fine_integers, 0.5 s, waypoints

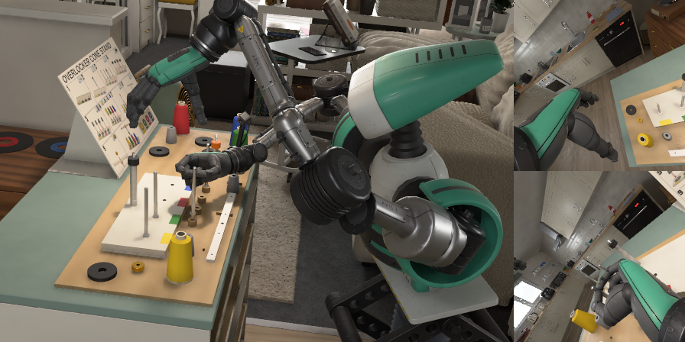R 504 -158 996, 29 96 1, 96 -29 -4, 0, tips 18 36 106, 19 53 108, 7 45 63, -10 43 56, -22 42 51. L 566 55 1216, 0 0 -100, -100 0 0, 96, tips 15 12 123, 21 -106 124, 4 -106 125, -13 -107 122, -28 -104 102. Base. Camera 602 1126 1627, -17 -89 -43, -99 15 8
50447,-15815,99631,-14231,-10184,-14024,0,1826,3587,10587,1917,5341,10753,673,4517,6267,-1011,4291,5625,-2214,4223,5066,56626,5514,121611,22221,-22199,33,9600,1508,1201,12308,2108,-10567,12423,399,-10621,12529,-1252,-10689,12155,-2813,-10438,10221,0,0,0

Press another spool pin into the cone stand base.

50497,-15819,99313,-14236,-10185,-14020,0,1832,3943,10445,2016,4850,10389,671,4519,6260,-1021,4303,5618,-2179,4228,5053,56615,5516,121615,22221,-22199,33,9600,1508,1201,12308,2108,-10565,12424,399,-10619,12530,-1253,-10691,12154,-2813,-10437,10222,-13,2,0
